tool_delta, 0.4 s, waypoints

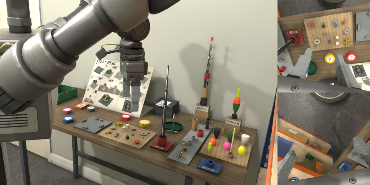R -15 248 690, 0 100 0, -23 0 97, 110. L -20 273 1043, -1 100 0, -63 0 77, 44. Camera 561, 1 31 95, 100 -4 0

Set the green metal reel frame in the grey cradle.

R500500500500500500500 L387518551501499442490
